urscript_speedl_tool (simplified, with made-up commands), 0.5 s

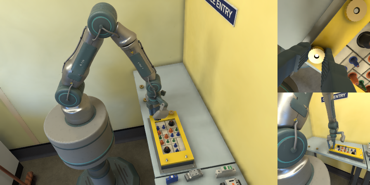R -1 914 797, 0 100 0, 52 0 -86, 26. Base. Camera 973, -7 67 74, 99 11 0

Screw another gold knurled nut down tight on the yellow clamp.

speedl(in_tool([-0.004, 0.000, -0.002, -0.01, 0.01, 0.36]), a=5)
rq_move(255)
set_base([0.000, 0.000, 0.000])
